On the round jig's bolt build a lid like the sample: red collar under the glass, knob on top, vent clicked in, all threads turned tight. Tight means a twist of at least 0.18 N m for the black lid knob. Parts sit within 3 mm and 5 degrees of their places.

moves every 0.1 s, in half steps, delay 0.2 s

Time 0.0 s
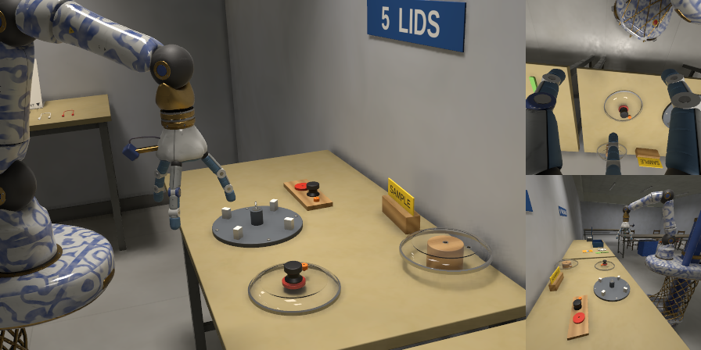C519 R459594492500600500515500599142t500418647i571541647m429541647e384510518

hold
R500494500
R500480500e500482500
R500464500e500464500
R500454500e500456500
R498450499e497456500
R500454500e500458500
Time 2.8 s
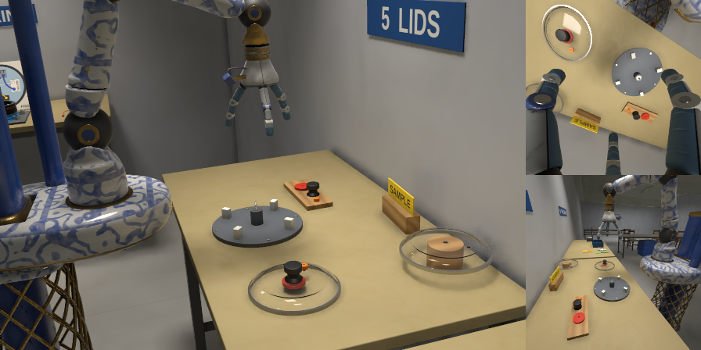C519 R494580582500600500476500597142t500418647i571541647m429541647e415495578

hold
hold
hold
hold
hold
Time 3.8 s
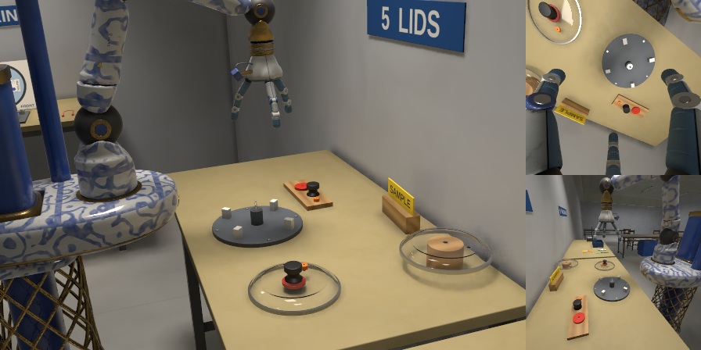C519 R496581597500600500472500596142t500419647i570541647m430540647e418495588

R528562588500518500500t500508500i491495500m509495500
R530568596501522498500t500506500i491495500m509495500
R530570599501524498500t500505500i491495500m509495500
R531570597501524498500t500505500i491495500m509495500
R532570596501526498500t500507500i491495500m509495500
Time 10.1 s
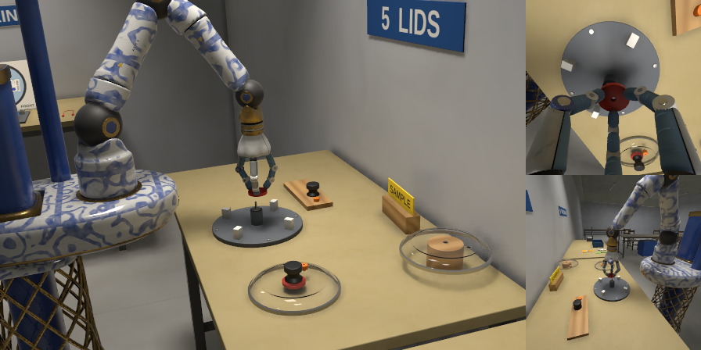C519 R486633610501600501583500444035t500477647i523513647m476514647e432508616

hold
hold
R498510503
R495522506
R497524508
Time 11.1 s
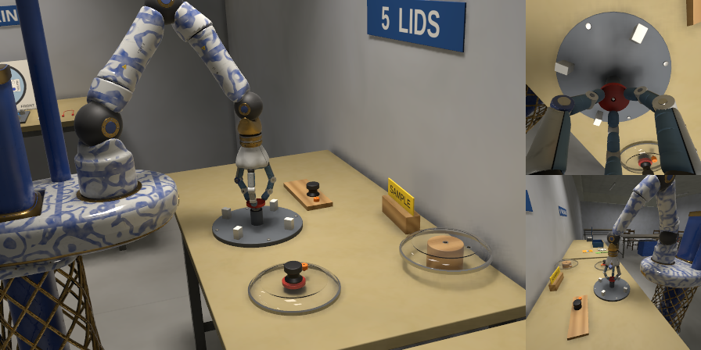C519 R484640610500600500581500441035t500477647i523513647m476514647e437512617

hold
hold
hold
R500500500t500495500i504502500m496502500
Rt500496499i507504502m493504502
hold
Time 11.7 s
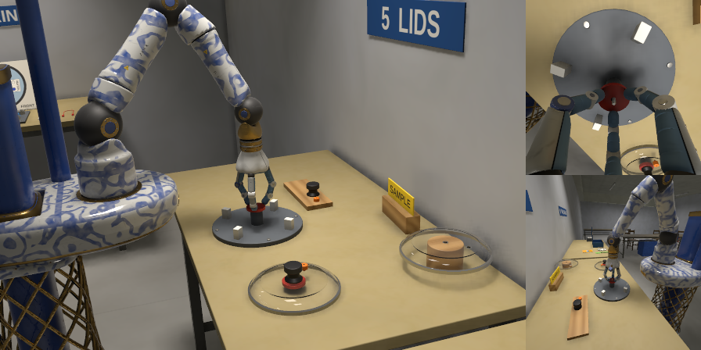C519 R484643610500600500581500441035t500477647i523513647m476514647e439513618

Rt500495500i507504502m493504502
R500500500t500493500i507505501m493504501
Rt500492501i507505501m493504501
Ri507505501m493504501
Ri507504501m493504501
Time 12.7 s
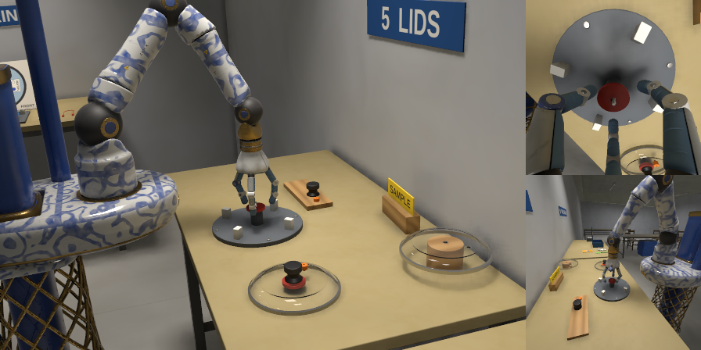C519 R484643610500600500581500441074t500464647i543525650m457525650e439513618

Ri507505499m493505499e505494484
R498500499i507505499m492505499e513488460
Ri508504499m492504499e516486449
R500500500i508504498m492504498e517490448
Ri508504498m492504498e516492449
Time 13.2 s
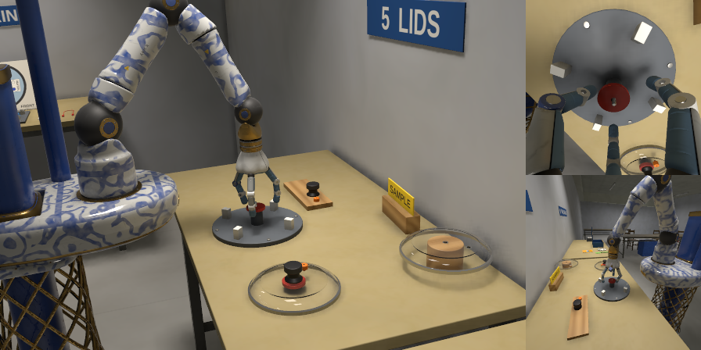C519 R484643610500600500581500441091t500464647i554532649m446532649e440512614

R500496500i507504498m494504498e511492456
R500482500m496503499e496488472
R503464500498498499500i504502499m497502499e477480487
R506442495491486495500m497501500
R517424488482472494500i502501500m497501500
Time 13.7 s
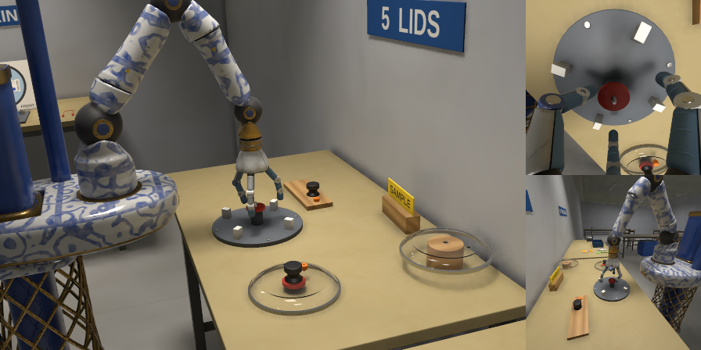C519 R484642610500600500581500441107t500464647i565537647m436537647e443509602

R538424474462454494500t500501500i502501500m498501500
R560434458445442496500t500501499i502501500m497502499
R571456454433438502500t500502499i503502499m497502499
R572478452428440508500i503502499m497502499
R568494454425444513500t500501499m498502499
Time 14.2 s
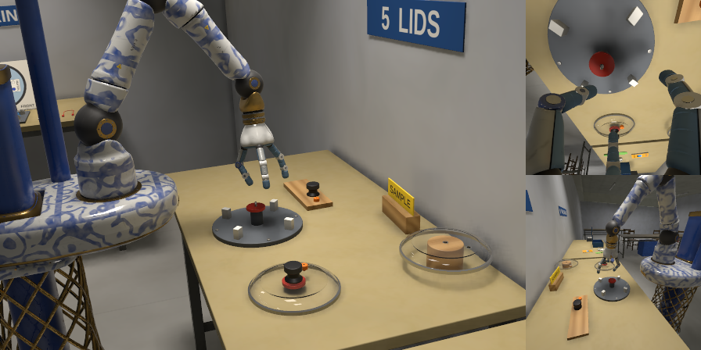C519 R492624603509597476595485472113t500465647i568539647m431539647e432504606

R564500456423448514500i502501499m498501499
R559502460422450516500i502501499m498501499
R556504460423450519500t500501500
R556506460420452522500i501501500
R555506459420454522500
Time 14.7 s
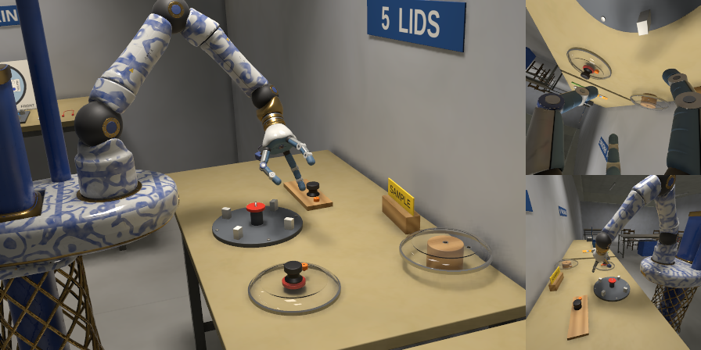C519 R510620590523565428596498530117t500466645i572541645m428542645e440521627

R554506456420454525500i501501500
R555506454421456527500i502501499
R558506454424456530500
R562506449424456533500
R567506443426456537500t500501499
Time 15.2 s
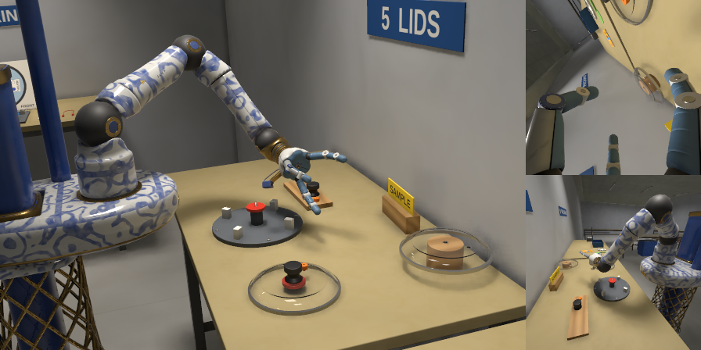C519 R526620578549514414572549549119t500467645i574543645m427542645e445548644

R574508436428456541500
R583520428431454543500e542612469
R585538429440452545500e556602444
R572566439453454545500
R551582456467462540500
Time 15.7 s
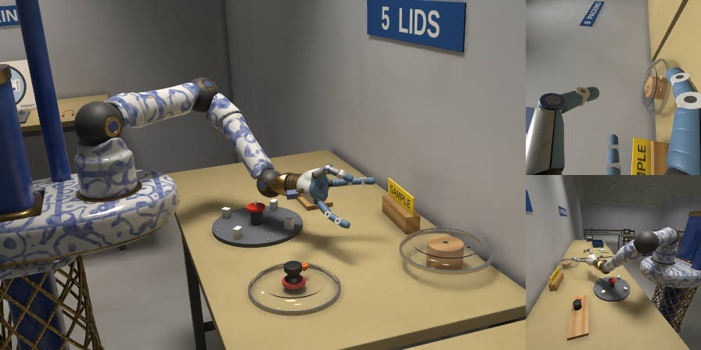C519 R547622563581487443530593522119t500468644i575543644m427542645e452578644

R529576472480476525500
R513556487
R504530495
hold
R498502499500500503500
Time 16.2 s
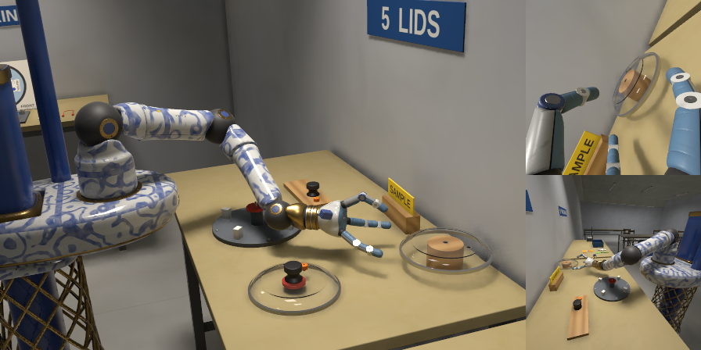C519 R560640554595499469501600500119t500468644i575543644m427542645e462595630

R500500500
hold
hold
R501502498t500499501m498501500
R516512492t500497502
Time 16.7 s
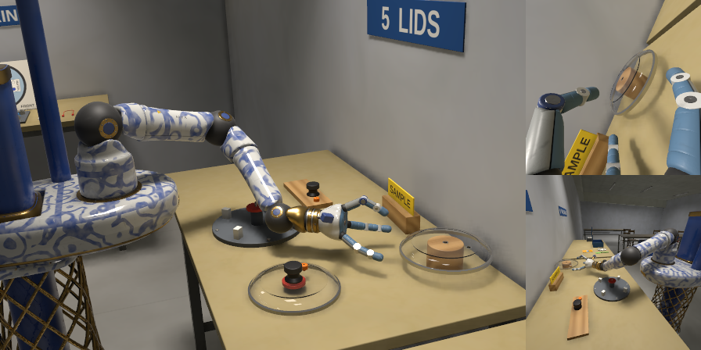C519 R560641553595500469500600500119t500468644i575543644m427542645e462596629

R533524487
R545530484
R552528482
R554518479
R556508480
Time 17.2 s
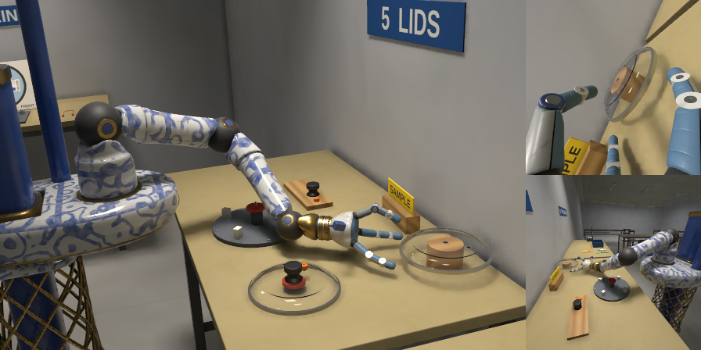C519 R568646551595500469500600500123t500465646i575543644m425543645e465599624

R547504485e516514459
R536500490t500501500e510512470
R522492494498498499500
R514482495498498496500
R507478498497500490500
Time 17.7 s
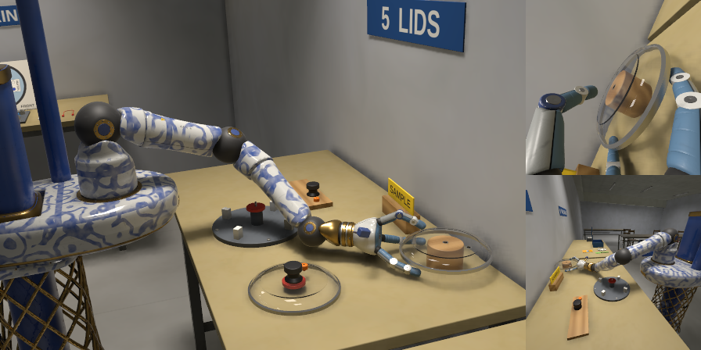C519 R580647546595499469501600500122t500466646i575543644m425543645e470603611

R502476501497500488500t500500499i500500501
R500486500497500490500i500499501
R500492500i499498502m499500500
Ri498497502
Ri497497502
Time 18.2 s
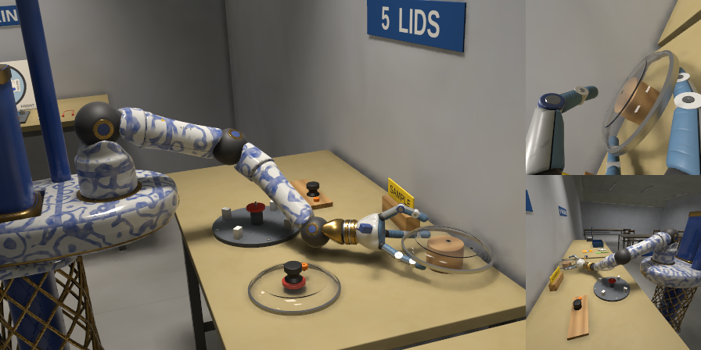C519 R581643546595492469508600498123t500466645i576544644m425544645e470604610

Rt500510500m501498500
R500500500t500511503i497498500
Rt500521495i499500499m500498499
Rt500528483i501502498m500499500
Rt500528481i504504497
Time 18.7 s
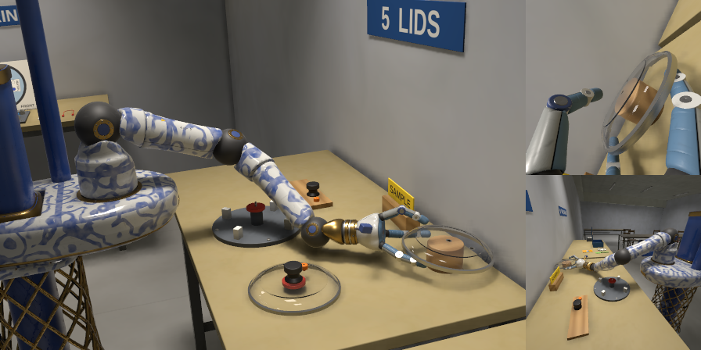C519 R581643546595491469508600498113t500476647i573541646m425543644e470604610

Rt500523478i506504497m500500501
Rt500518482i507502498m500501501
Rt500516482i504497501m501499502
Rt500515485i499490504m503493504
Ri494485507m506486506
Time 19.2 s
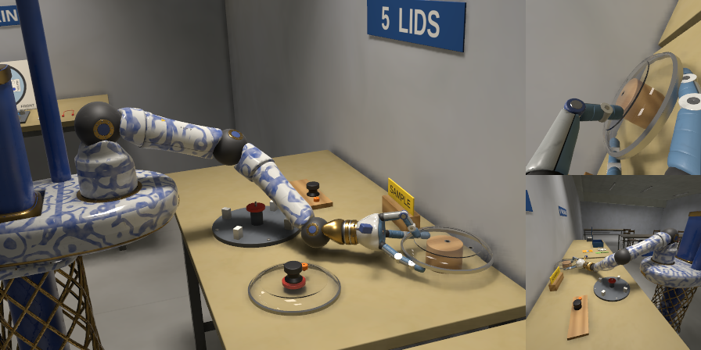C519 R581643546595491469508600498114t500508626i580551640m423549642e470604610

hold
hold
R500486500m505487505
R500470500
R500448500i495488505m504488504
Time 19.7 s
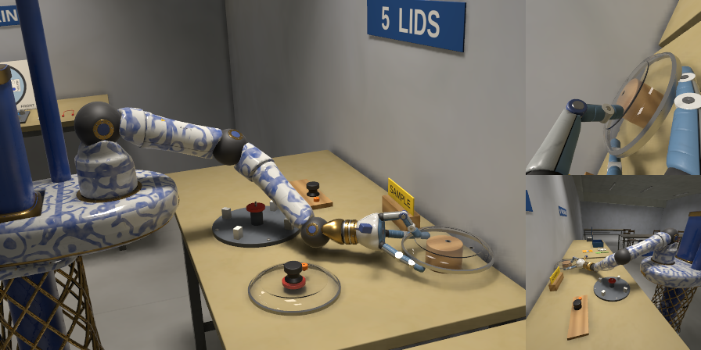C519 R581642546595491469508600498113t500508628i581549641m423549643e470604610

R500430500t500515482m503489504
R498428499
R498442499i496488505m502489504
R500466500
R500486500
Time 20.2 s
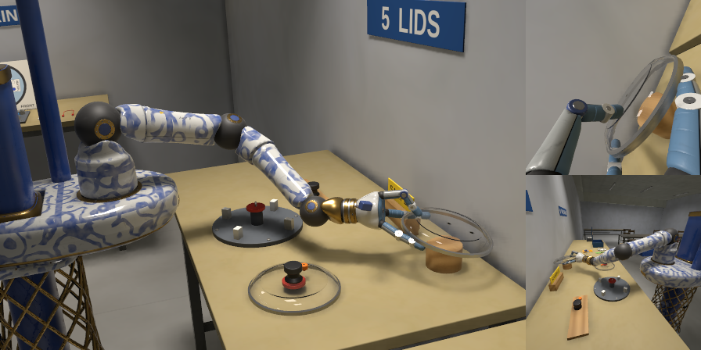C519 R581628546595492469507600498113t500508629i581549641m423549643e471595615

hold
hold
hold
R496478502
R490460507500502497500
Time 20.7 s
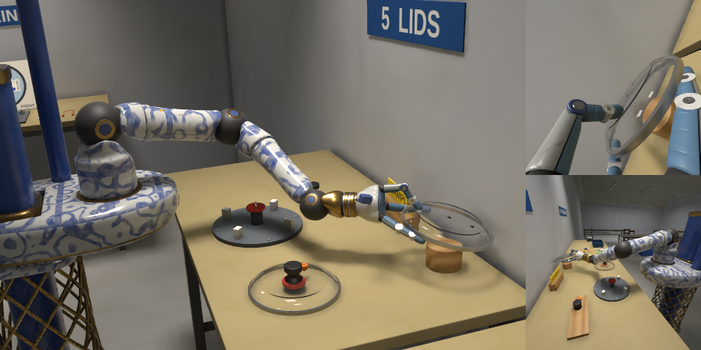C519 R581625546595492469507600498114t500508629i581549641m422549642e471592616

R467454523e480474545
R444464537498504496500
R425478548498506496500
R412492556498506496500
R409496559498506496500
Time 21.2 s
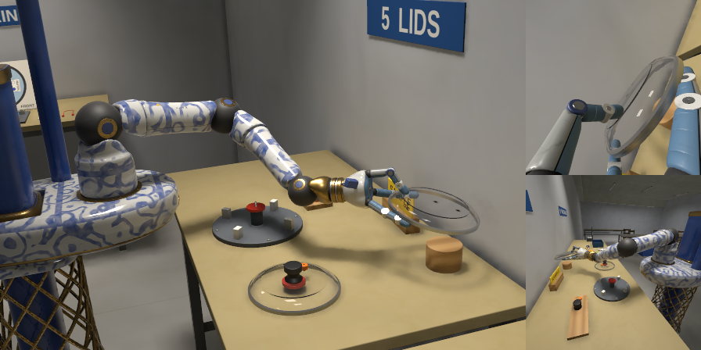C519 R572617552594491467508600497114t500508629i581549641m422549642e467586625

R408500560499508494500e429500576
R410500562498508493500e421504573
R410500562496508495500e418500568
R409500559499508494500e415494561
R409500559499508494500
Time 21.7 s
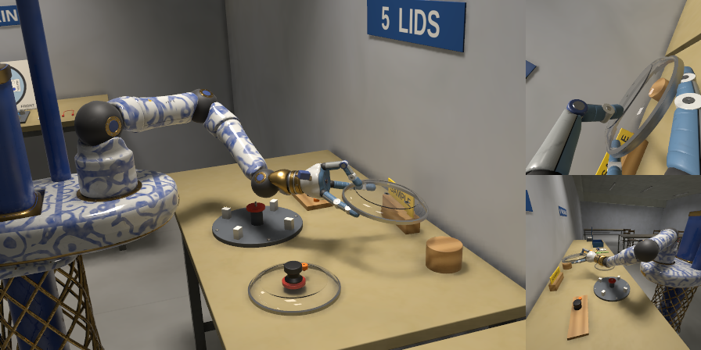C519 R548617568592489462510599496114t500508629i581550641m422549642e450583646

R408500560498508493500
R409502559496510495500
R411500560498510496500
R410500562499508494500
R408502560498508493500e412472523
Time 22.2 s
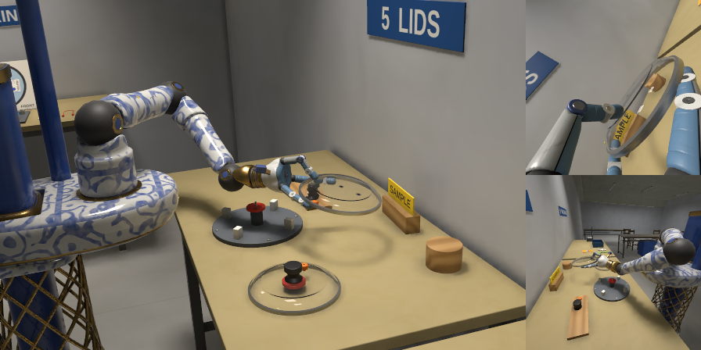C519 R523617584589487456512599494114t500508629i581550641m422549642e426579660

R409502559496508495500e414468517
R409502559498508496500e423462509
R409502559499508494500e432460503
R408502560499508494500e436462498
R411504560498508496500e440464496
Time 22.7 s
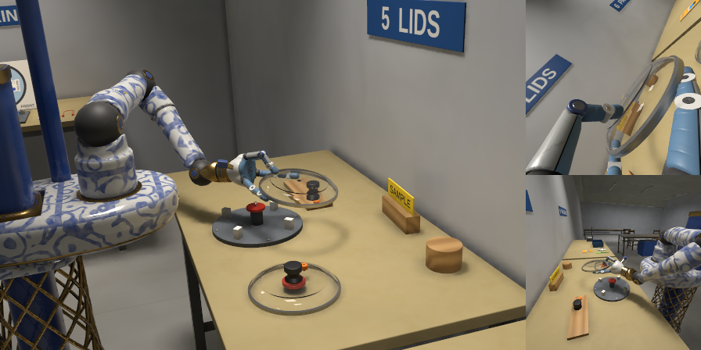C519 R498618601585484450514599492114t500508629i581550641m422549642e403569665

R412512558496508495500
R418526553
R441548538498504496500
R466562522
R485558509
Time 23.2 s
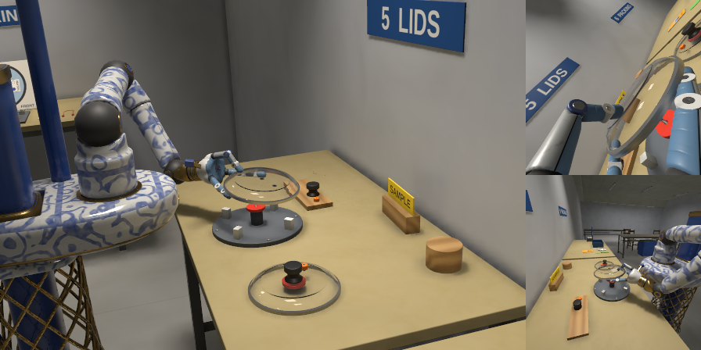C519 R475622616582482446516598491114t500508629i581550641m422549642e388562664

R496544502
R501522498
hold
hold
R498498499
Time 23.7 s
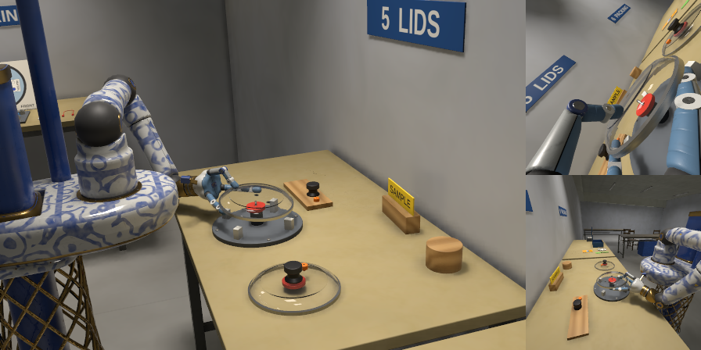C519 R473633618581481445516598490114t500508629i581550641m422549642e388572666

hold
hold
R497510500
R497522500497500500500
R498524499
R498518499500502500500
